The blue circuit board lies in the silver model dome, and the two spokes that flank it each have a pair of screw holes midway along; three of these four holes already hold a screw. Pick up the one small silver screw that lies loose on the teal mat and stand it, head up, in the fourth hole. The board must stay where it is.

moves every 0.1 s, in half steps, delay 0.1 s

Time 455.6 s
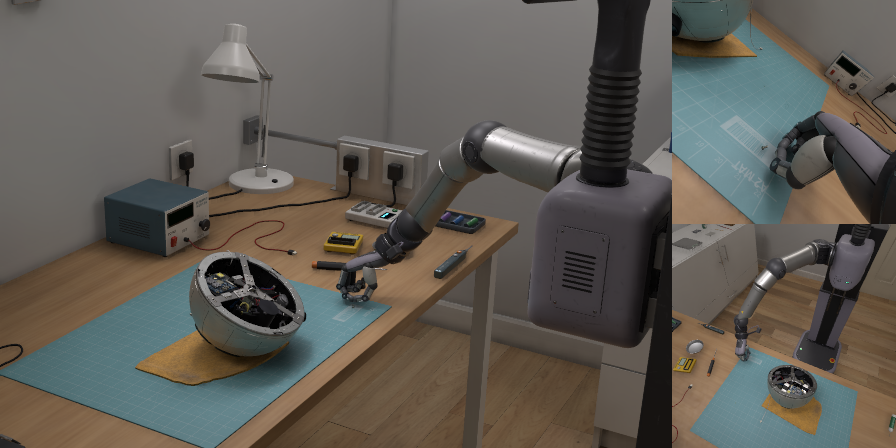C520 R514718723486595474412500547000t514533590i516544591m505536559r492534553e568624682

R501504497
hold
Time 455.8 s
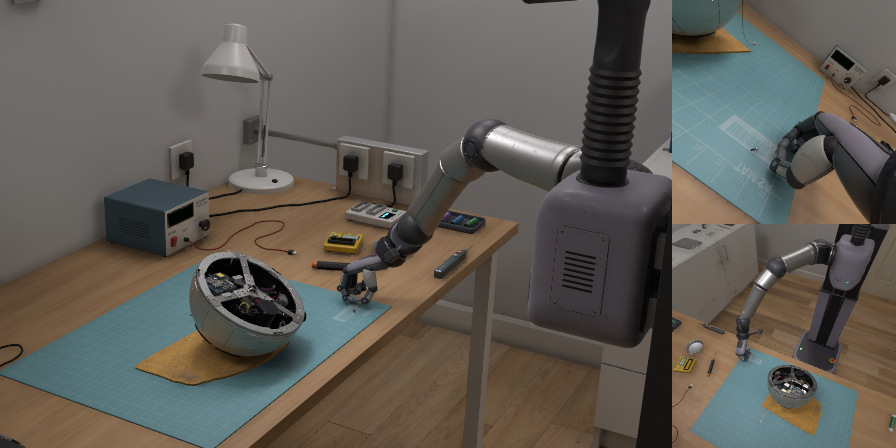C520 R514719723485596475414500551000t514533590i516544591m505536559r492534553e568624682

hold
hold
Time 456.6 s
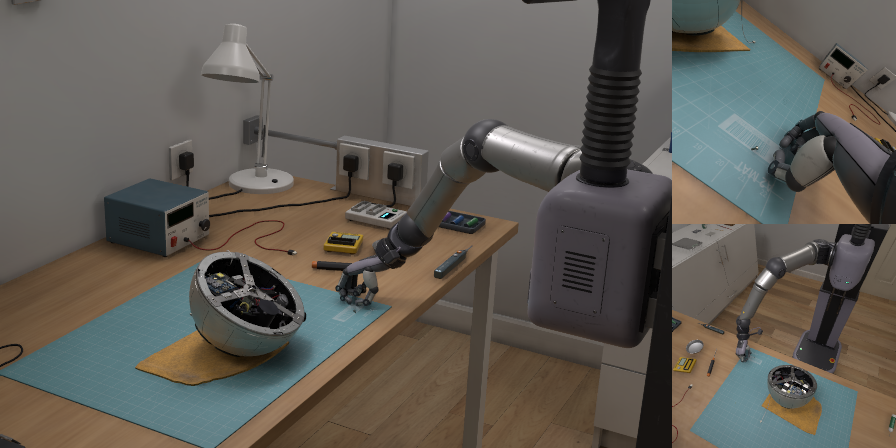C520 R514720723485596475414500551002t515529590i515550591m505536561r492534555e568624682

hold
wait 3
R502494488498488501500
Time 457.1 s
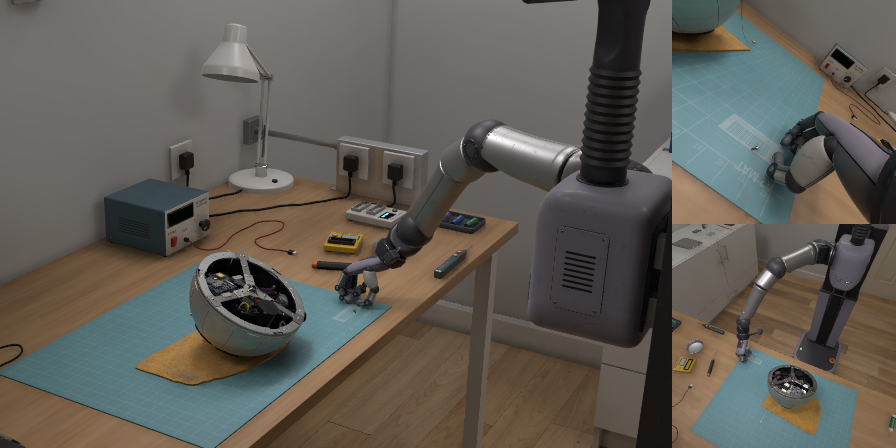C520 R514720723485596475414500551005t515527590i515552591m505536562r492534555e568624682

R502490478496474502500
R502490462496464502500
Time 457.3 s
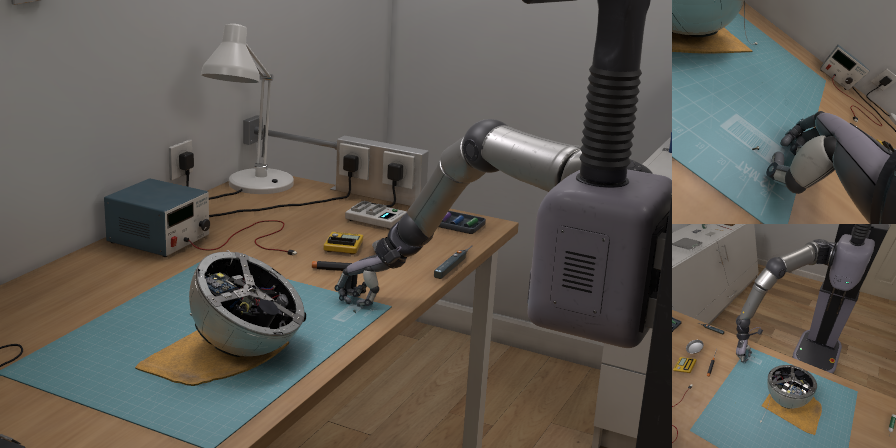C520 R514719722486595474412500548005t515527590i515552591m505536562r492534555e568624682

R501494454494458502500
R502498458494460502500
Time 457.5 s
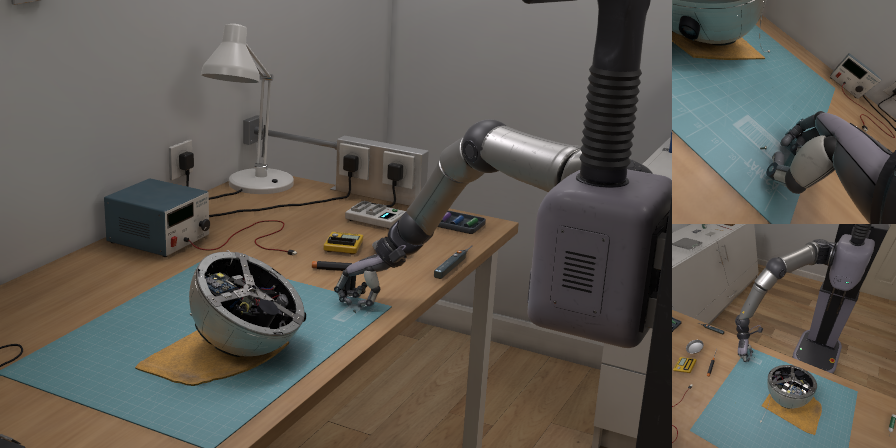C520 R514719719488595471408500538005t515527590i515552591m505536562r492534555e568624681

R503504471494464502500
R506504483496476502500
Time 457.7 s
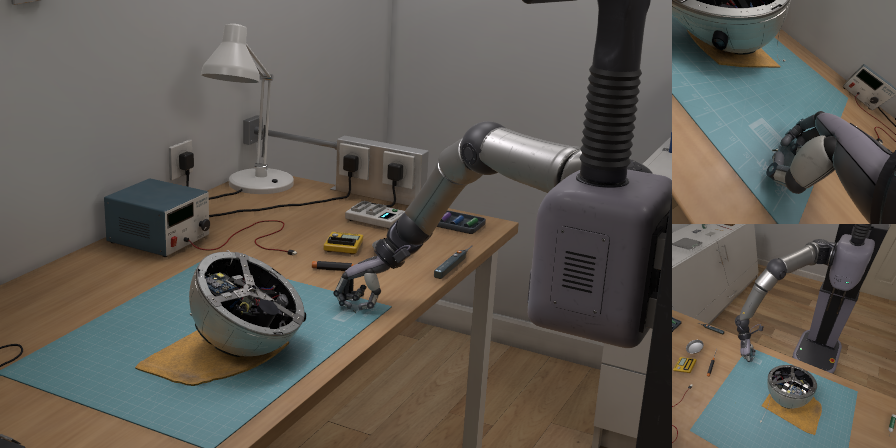C520 R515719716491594468404500527005t515527590i515552591m505536562r492534555e567625681

R508504493
R509500496
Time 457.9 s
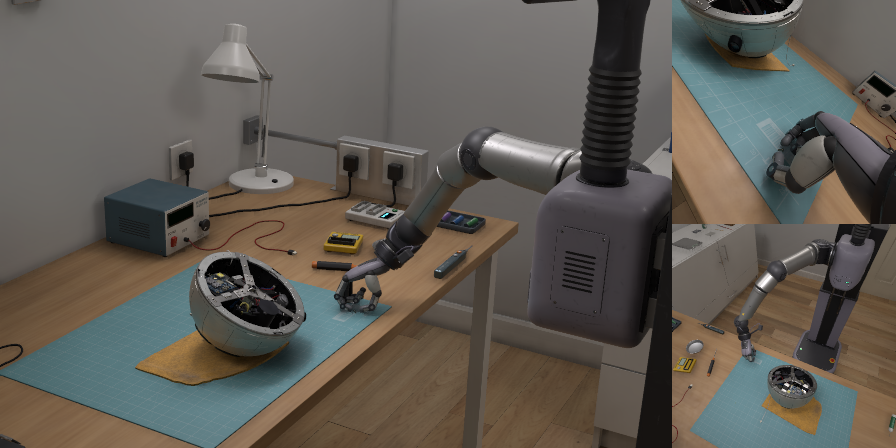C520 R515719714493594467402500520005t515527590i515552591m505536562r492534555e567627681

R510500498
R510498498
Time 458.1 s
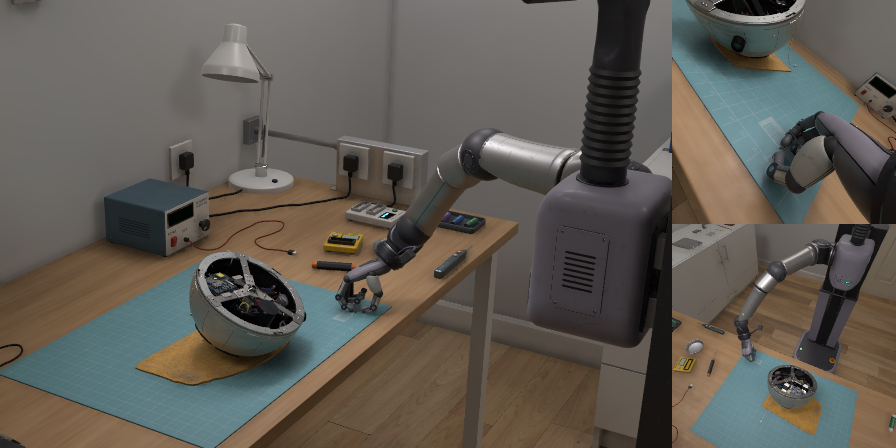C520 R516720714493594466402500519005t515527590i515552591m505536562r492534555e567627681

R506498500
R500498504
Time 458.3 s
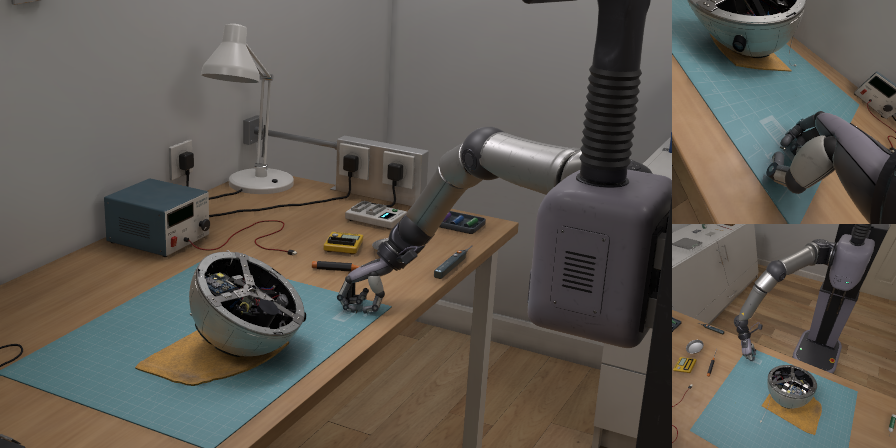C520 R517720714493594466402500519005t515527590i515552591m505536562r492534555e568627681

R490498508
hold
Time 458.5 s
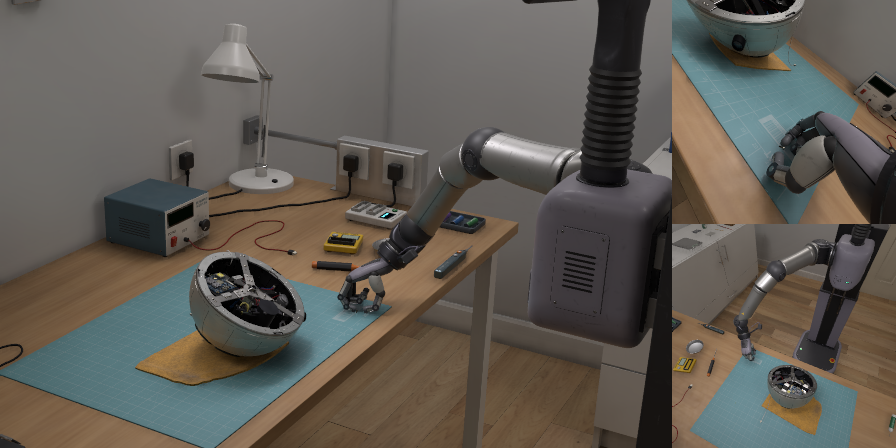C520 R516720715493594466402500519005t515527590i515552591m505536562r492534555e568627681

hold
R497498499
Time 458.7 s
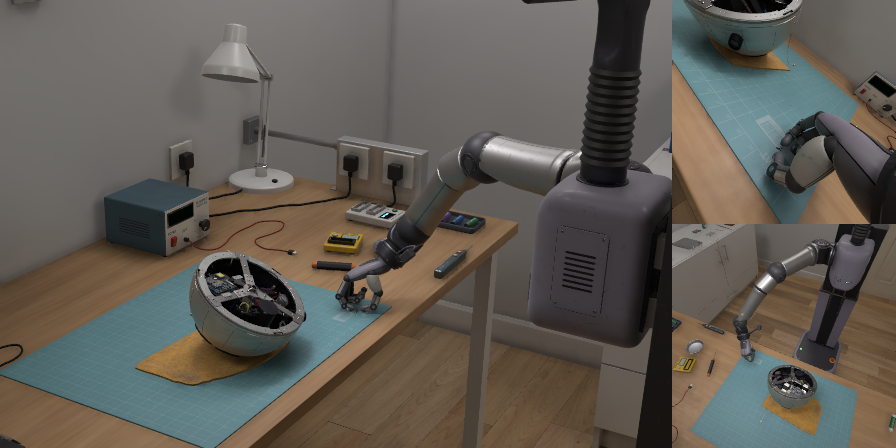C520 R516720716493594466402500519005t515527590i515552591m505536562r492534555e567629681

hold
hold
hold
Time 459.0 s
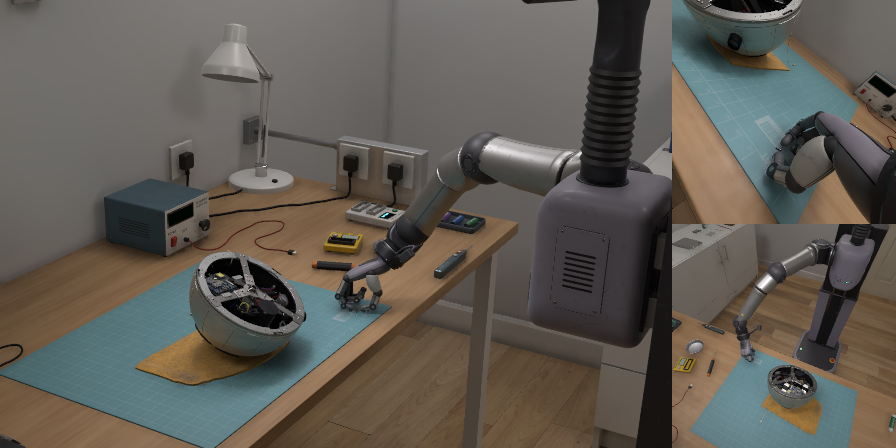C520 R515720716493594466402500519005t515527590i515552591m505536562r492534555e567629681

R497498499500488500500
R497498499500476500500
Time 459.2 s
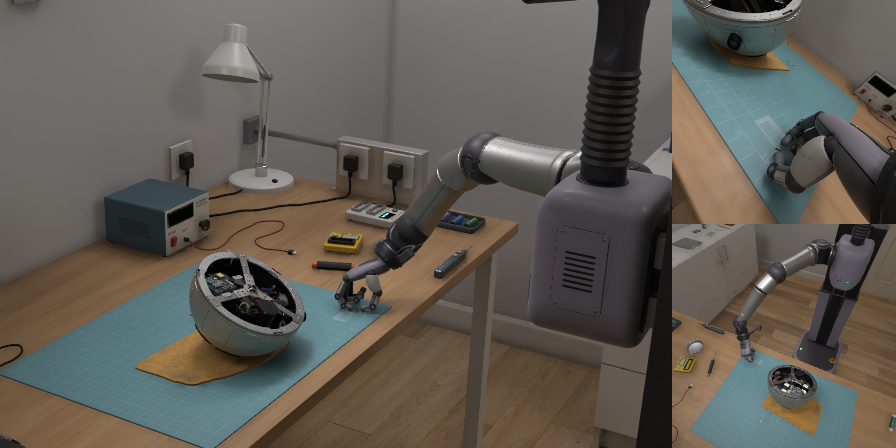C520 R515720716493594466402500519005t515527590i515552591m505536562r492534555e567629681

R499498498500478500500
hold
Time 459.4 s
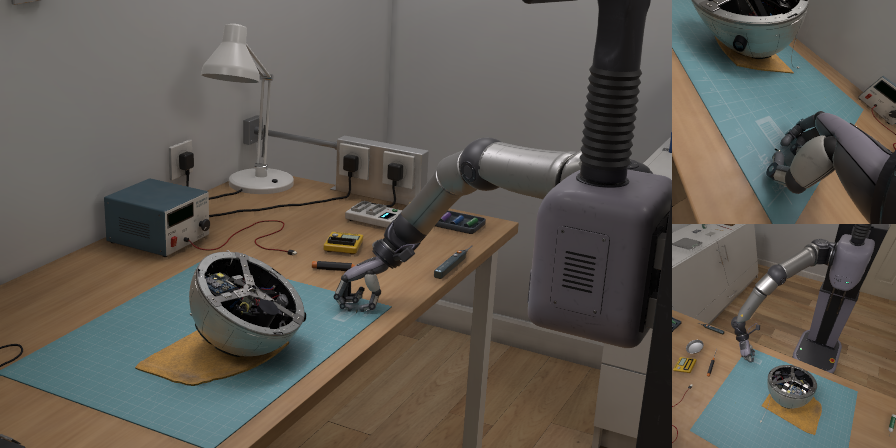C520 R515720716496594466401500511005t515527590i515552591m505536562r492534555e567632681

hold
R501498497
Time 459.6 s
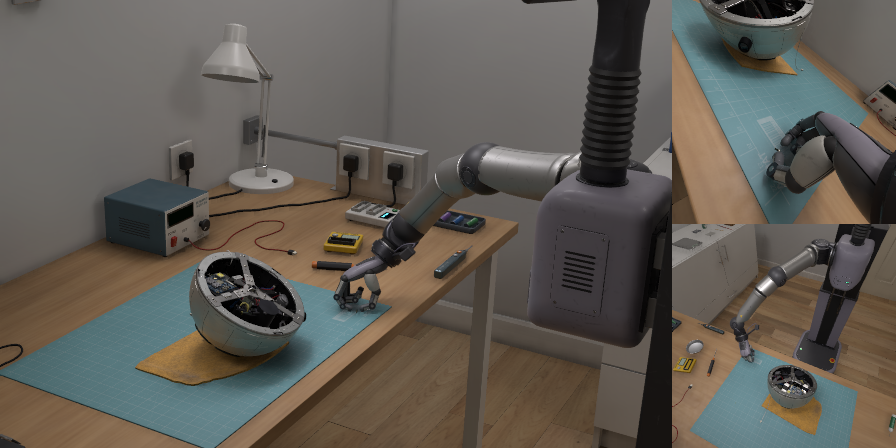C520 R515720716497594466400500508005t515527590i515552591m505536562r492534555e567634680

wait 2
Rt500506500i501495500
hold
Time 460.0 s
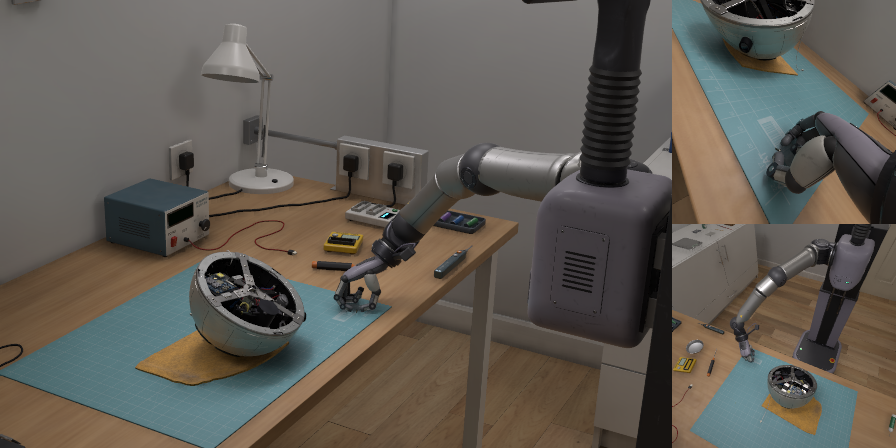C520 R515720716497594466400500508005t515527590i515552591m505536562r492534555e567634680

hold
Rt500503500i500495500
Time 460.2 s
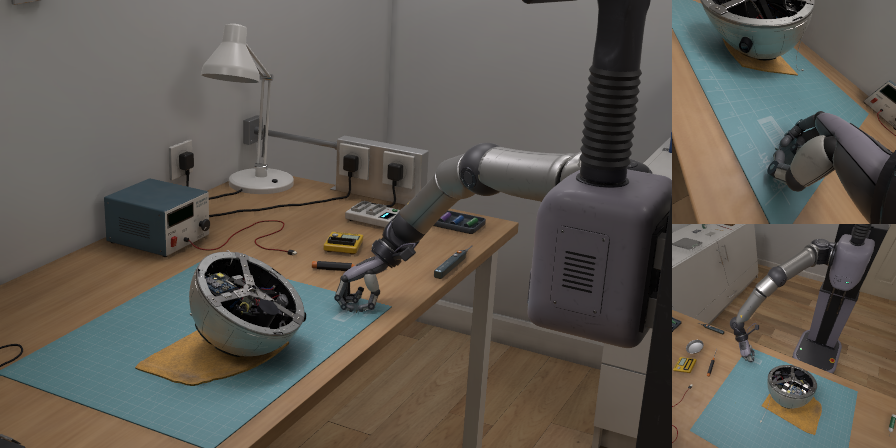C520 R515720716497594466400500508000t515530590i516549592m505536562r492534555e567634680

Rt500502500i500495500
Rt500502500
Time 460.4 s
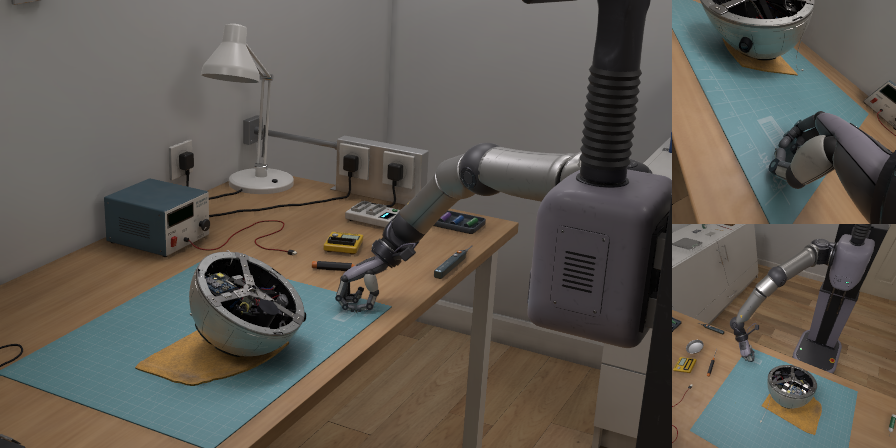C520 R515720716497594466400500508000t515532590i516547592m505536562r492534555e567634680

Rt500500499i500499499
Rm500500498r500500499
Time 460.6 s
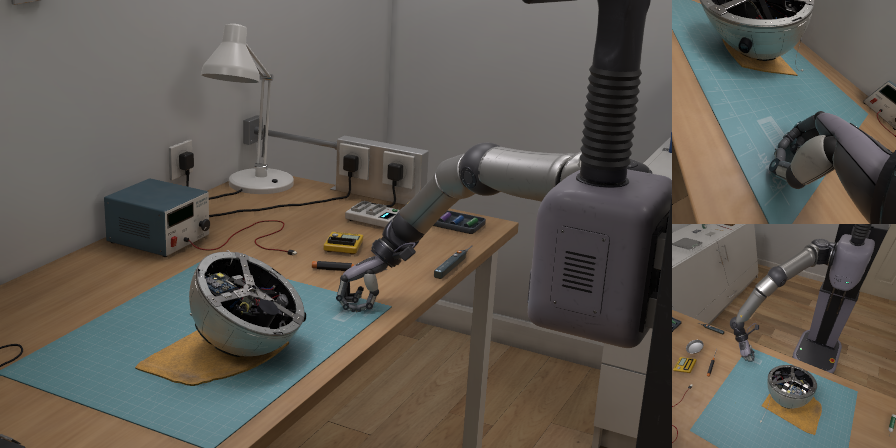C520 R515720716497594466400500508000t514532591i516545593m505536562r492534555e567634680

Rr500500498
Rt500502499i500498499m500500498
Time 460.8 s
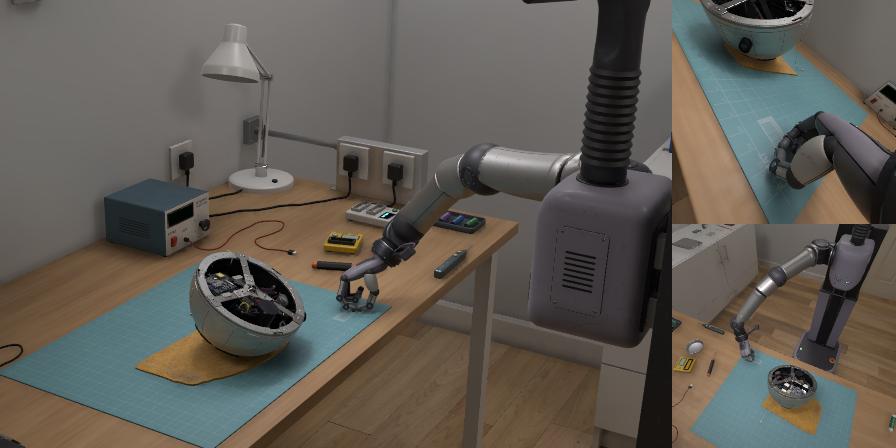C520 R515720716497594466400500508000t514532590i516545592m505536562r492534555e567634680

hold
Rm500500499r500501499
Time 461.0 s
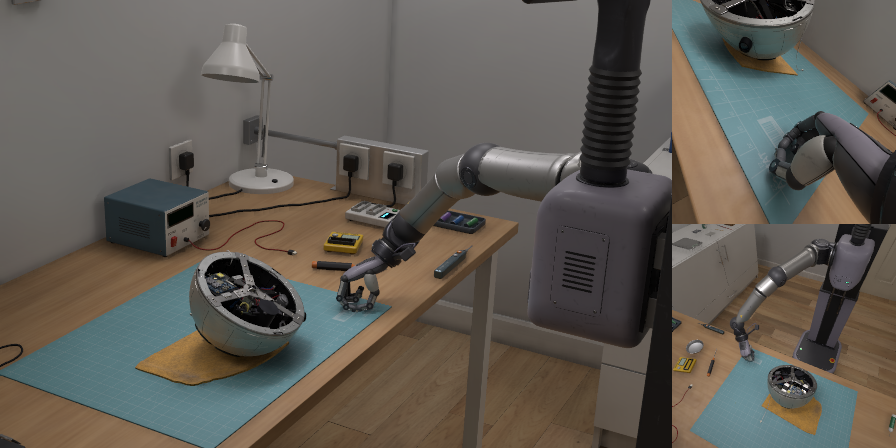C520 R515720716497594466400500508000t514532590i516545592m505536560r492534554e567634680

Rt500501500
hold
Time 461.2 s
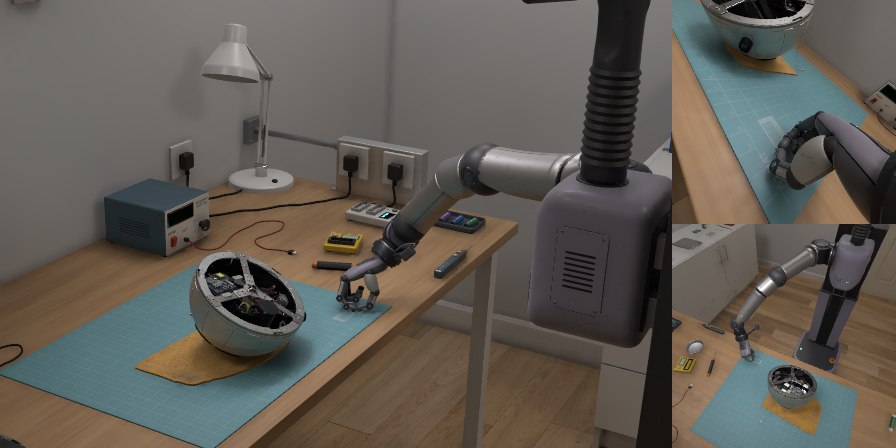C520 R515720716497594466400500508000t514532590i516545592m505536560r492534553e567634680

hold
R499492498
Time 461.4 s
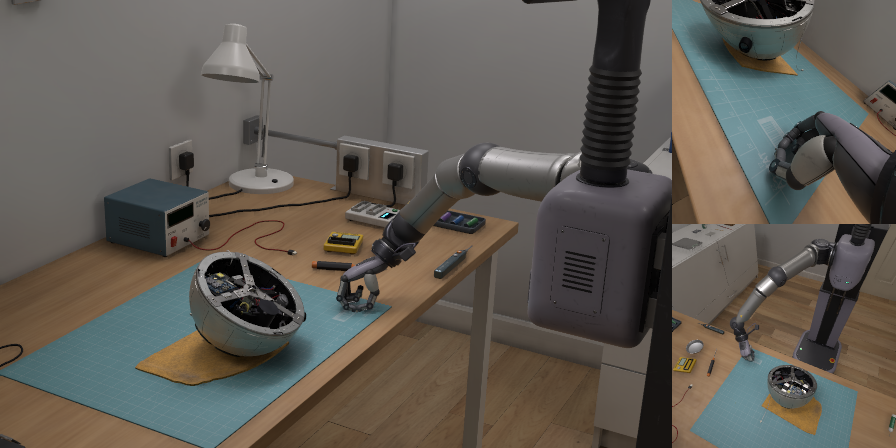C520 R515720716497594466400500508000t514532590i516545592m505536559r492535553e567634680

R499486498
R499478498
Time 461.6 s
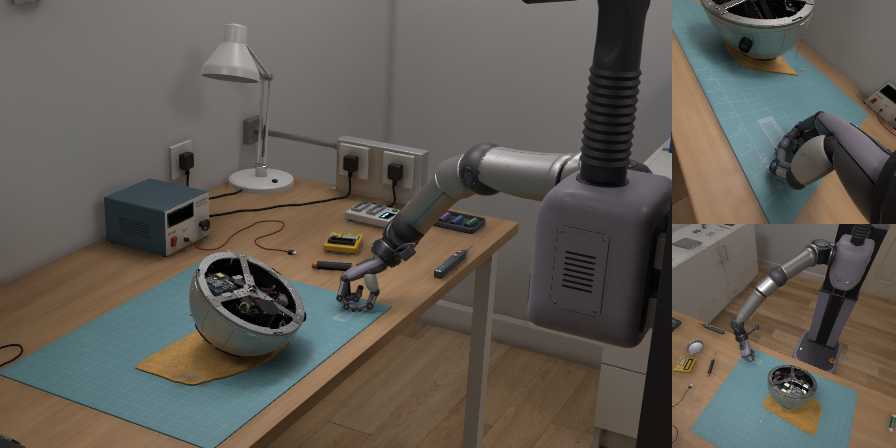C520 R515720716497594466400500508000t514532590i516545592m505536559r492535553e567634680

R501472497
R501462497e502460504
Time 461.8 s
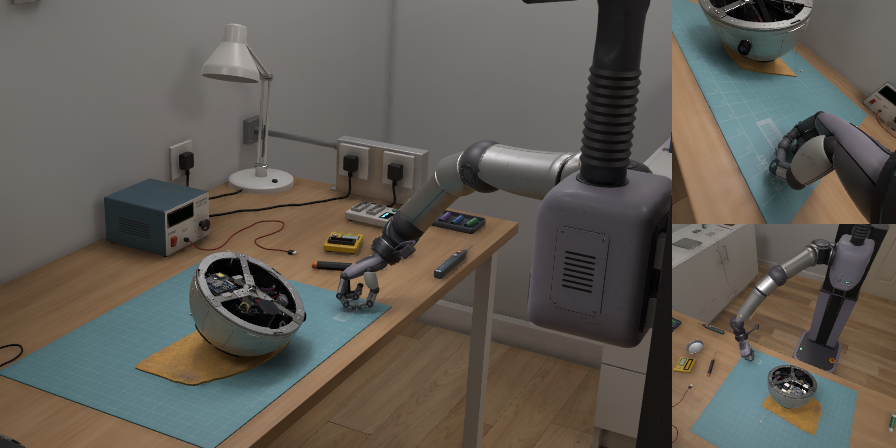C520 R515718716497594466400500508000t514532590i516545592m505536559r492535553e567632680

R501458497e502454506
R501466497e504466505
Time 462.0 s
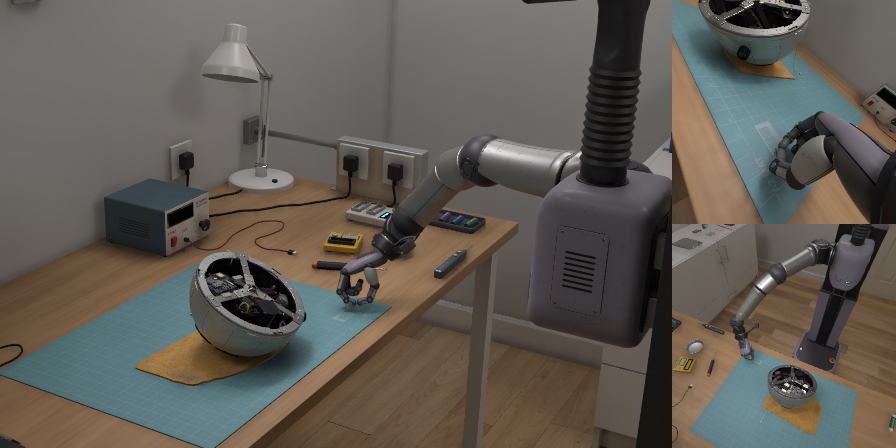C520 R515716716497594466400500508000t514532590i516545592m505536559r492535553e567629681

R501480497
hold
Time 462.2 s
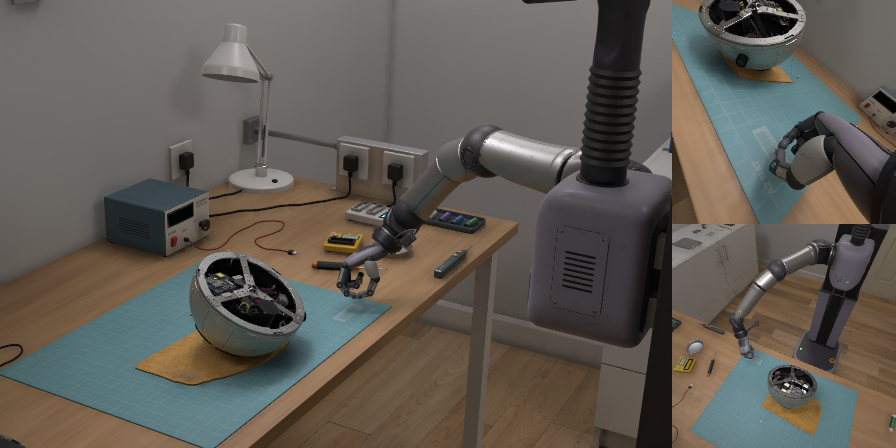C520 R515712716497594466400500508000t514532590i516545592m505536559r492535553e567626681

hold
hold
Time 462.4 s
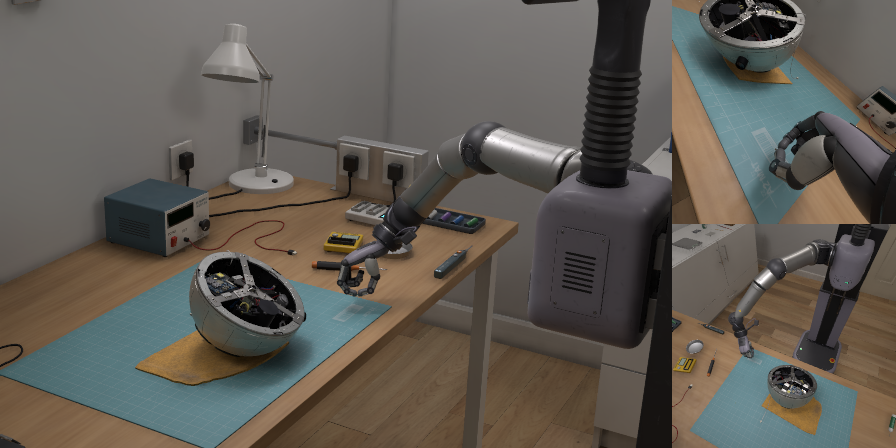C520 R515711716497594466400500508000t514532590i516545592m505536559r492535553e568625681

R498478496508498503500
R498454494516496507500
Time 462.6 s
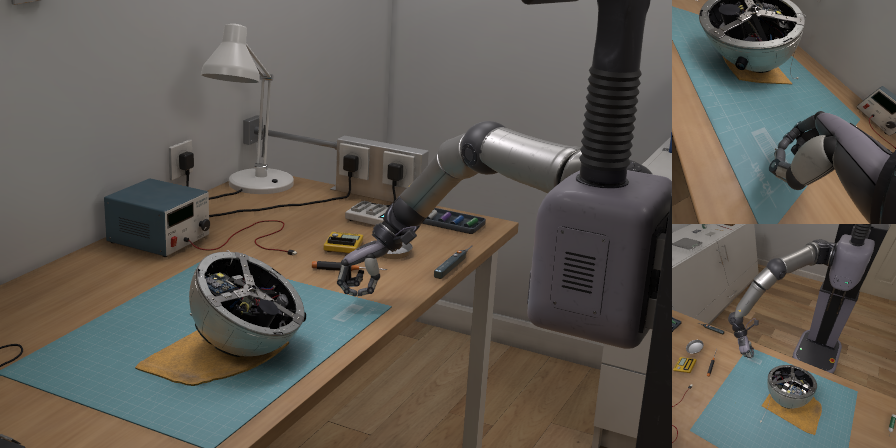C520 R515711716497594466400500508000t514532590i516545592m505536559r492535553e568625681

R493426488528496510500
R487408479536494514500
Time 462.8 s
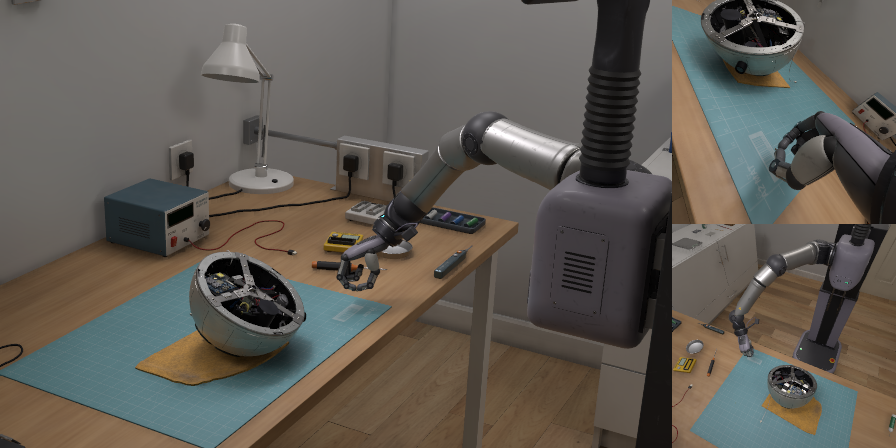C520 R515707716495595471400497507000t514532590i516545592m505536559r492535553e568620681

R477402470541494516500e533378486
R470404463544492517500
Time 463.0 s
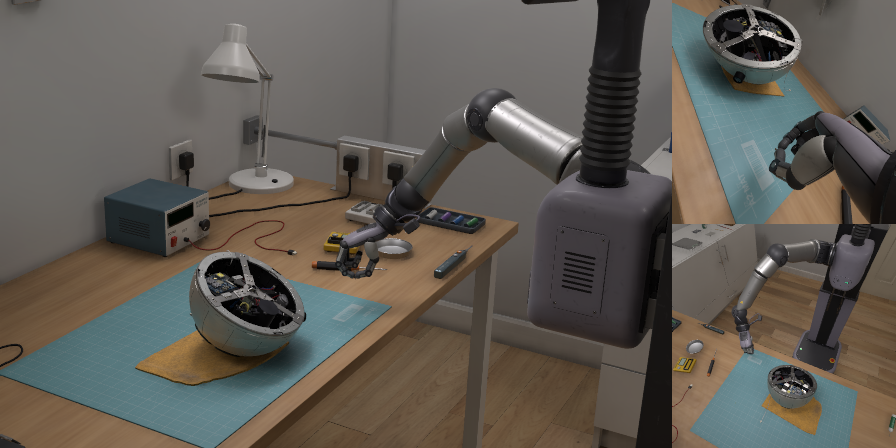C520 R513699715491598482400492505000t514532590i516545592m505536559r492535553e569610680

R461412458544492517500
R455420453544492517500
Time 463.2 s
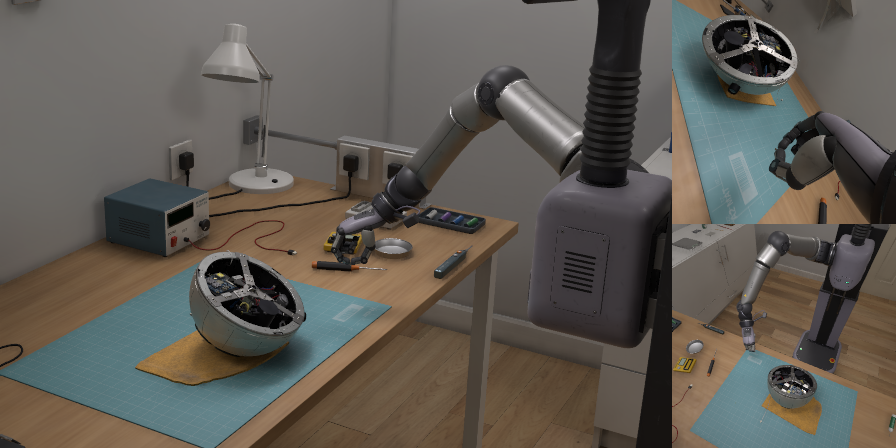C520 R510691712486599494401486502000t514532590i516545592m505536559r492535553e572600679

R456434455538494515500
R458446456534494514500e556484516
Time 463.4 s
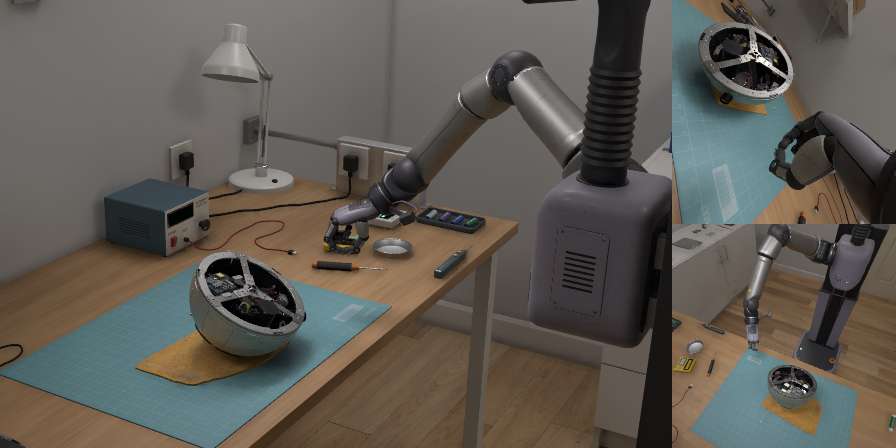C520 R506685709481598506402481498000t514532590i516545592m505536559r492535553e577594678

R459456458531494511500
R454460452531492513500
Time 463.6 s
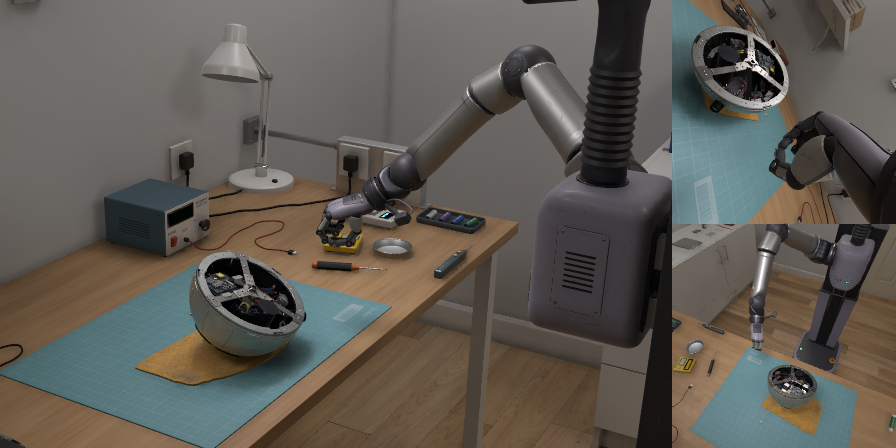C520 R502680706477596516403477494000t514532590i516545592m505536559r492535553e582592680

R445458445538492513500
R438460443544492517500
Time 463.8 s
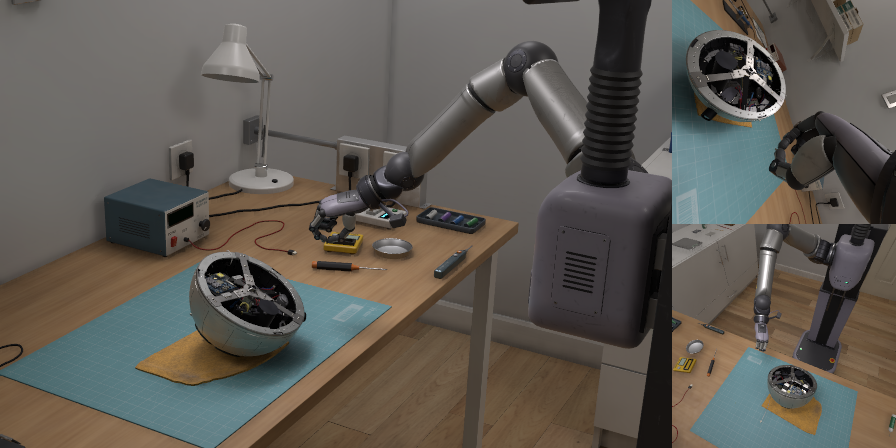C520 R498677702473593523404474490000t514532590i516545592m505536559r492535553e582590678

R435462447546494518500
R437470450546496518500
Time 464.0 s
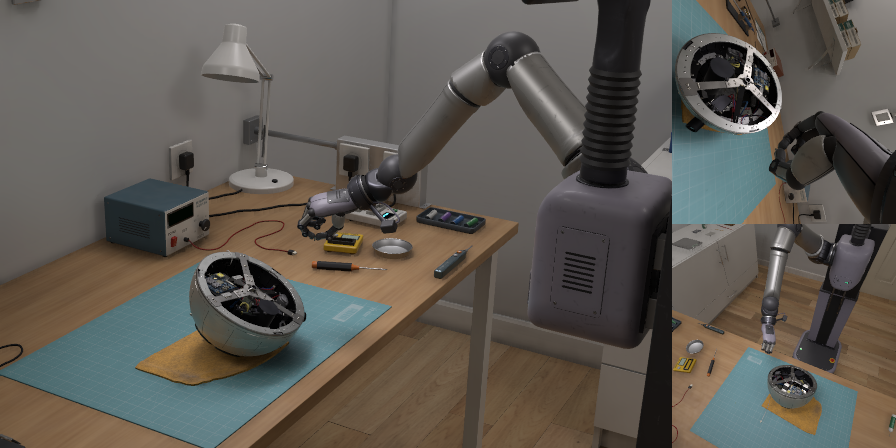C520 R492674697468588534406472484000t514532590i516545592m505536559r492535553e573584669

R438476450544496519500
R441482451544494519500
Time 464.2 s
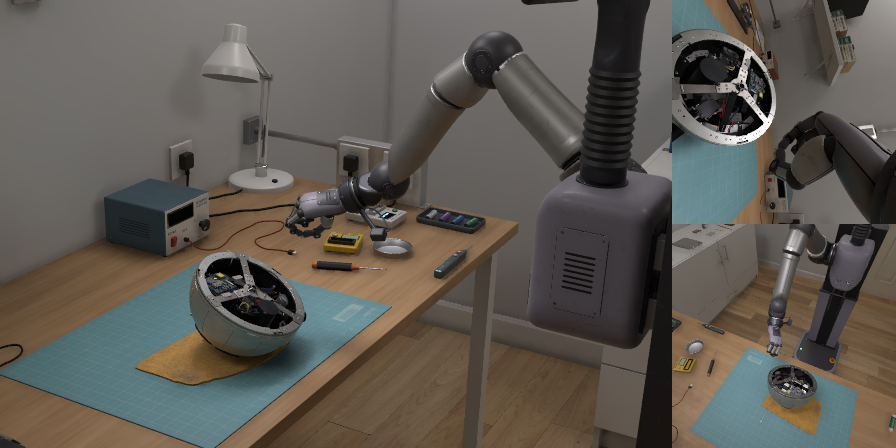C520 R487671694463581545407469478000t514532590i516545592m505536559r492535553e564582659

R441488451544492519500t501502499i500499500
R446494457544492519500e448532441
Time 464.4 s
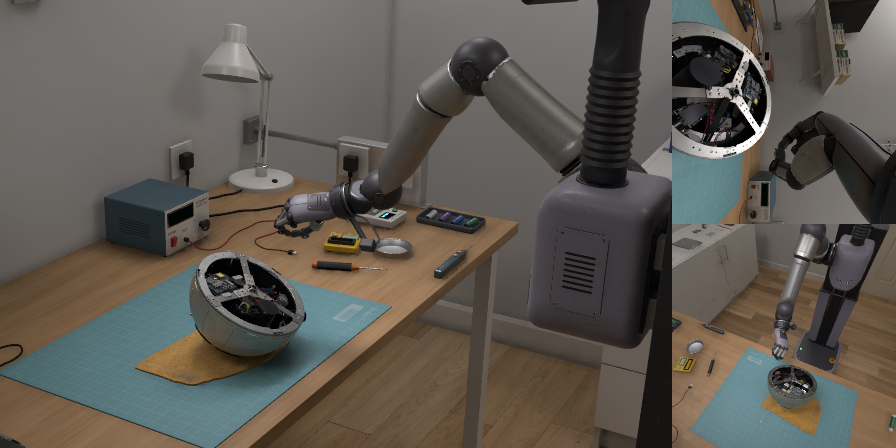C520 R481669690457573554410467473000t514532590i516545592m505536559r492535553e557583650

R452502461544494519500e462536470
R459506469544494519500e472540496
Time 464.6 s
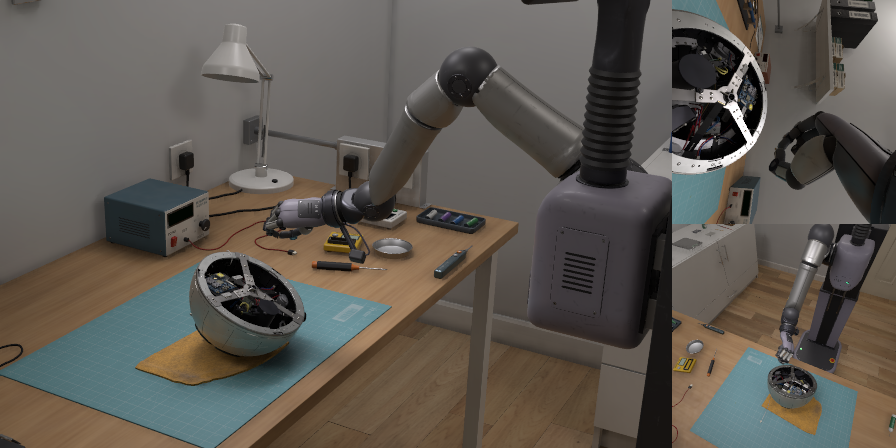C520 R476669686452562562412466466000t515532590i516545592m505536559r492535553e552586644

R469512476544494519500e474546504
R477512486539494516500e479544513
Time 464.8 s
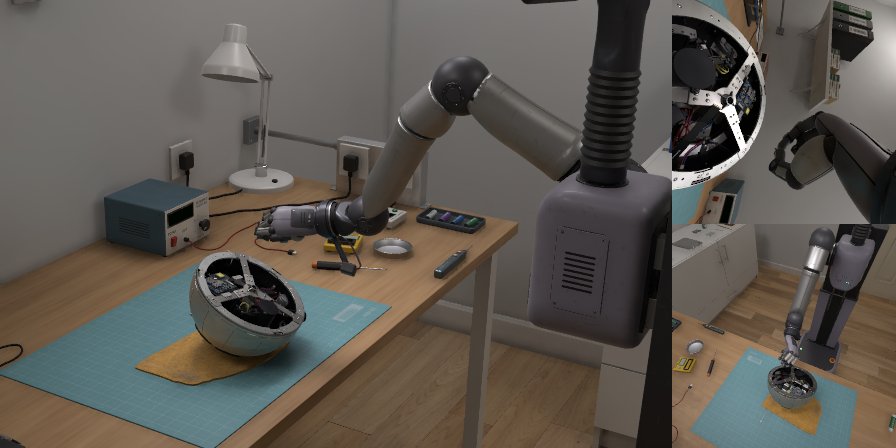C520 R473669684448551568415466460000t515532590i516545592m505536559r492535553e550589643

R485512491529496512500e486538519
R494506496518498508500e494524517
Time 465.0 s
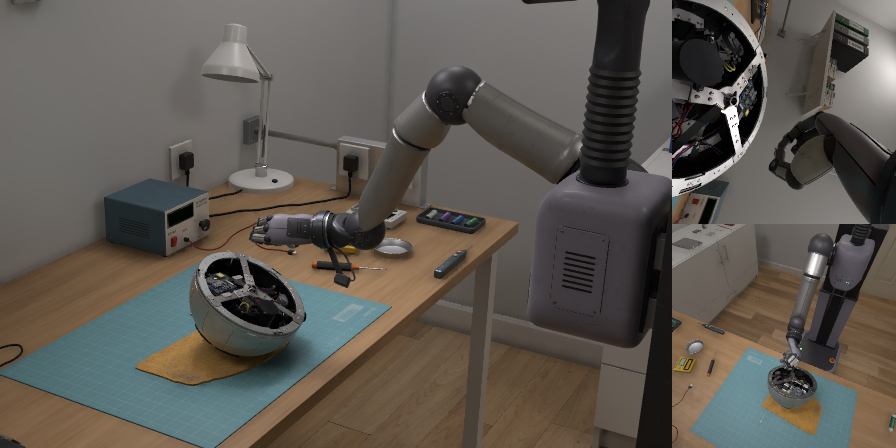C520 R471670683444541573417467455000t515532590i516545592m505536559r492535553e548593644

R499502498
hold
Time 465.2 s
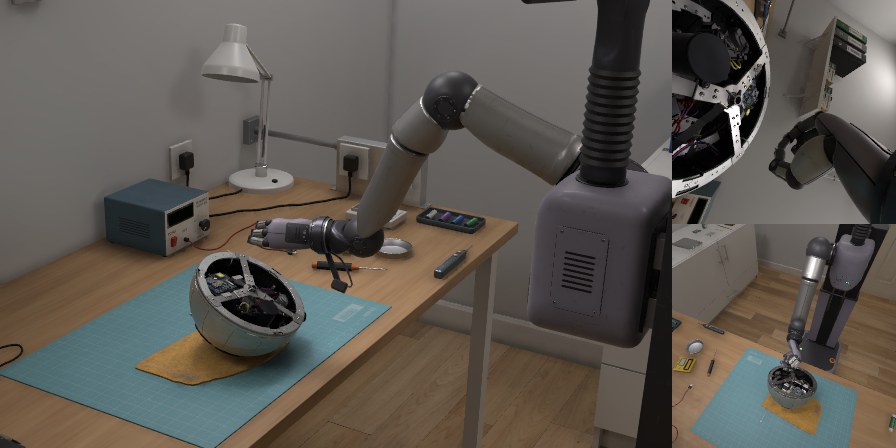C520 R470671683443536574418468453000t515532590i516545592m505536559r492535553e547595645

hold
hold
R493514503497498497500
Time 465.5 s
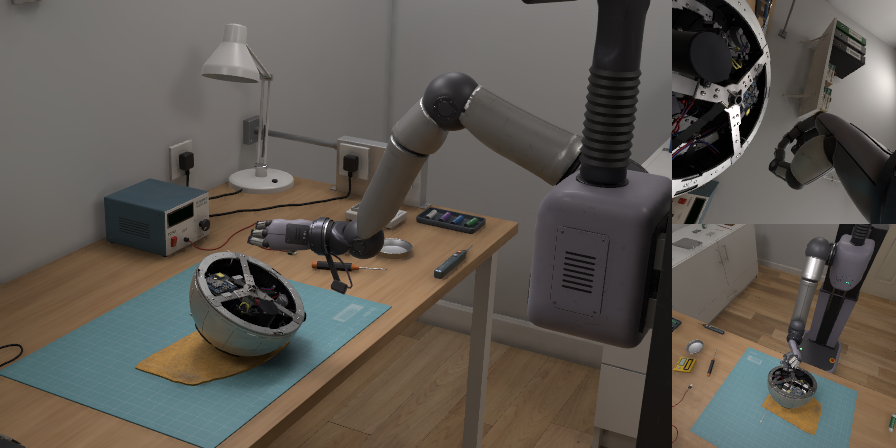C520 R470671683443535574418468453000t515532590i516545592m505536559r492535553e547596646

R484530509491496495500
R479540513488494492500
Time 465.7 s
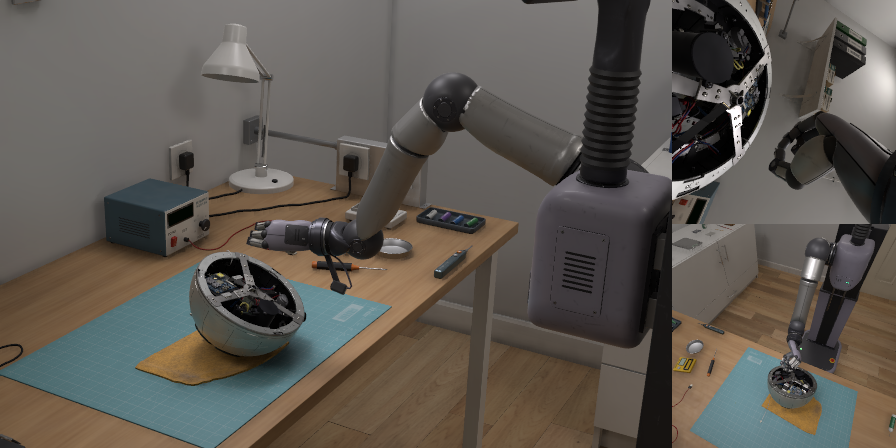C520 R469672683443536574418468452000t515532590i516545592m505536559r492535553e547596646

R477542514488494492500
R480538510488494492500
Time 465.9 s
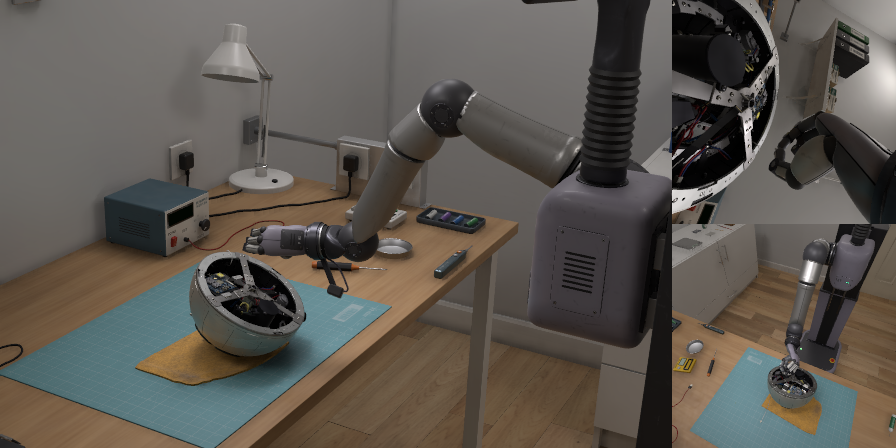C520 R467676685443540571418468452000t515532590i516545592m505536559r492535553e546599648

R484532509491496493500
R487526505
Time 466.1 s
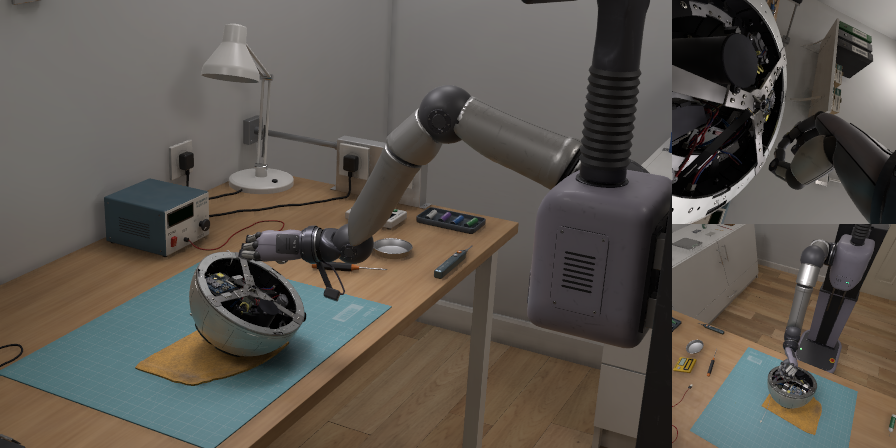C520 R466679686443544569418469452000t515532590i516545592m505536559r492535553e546602650

R491518504497498499500
R496510500
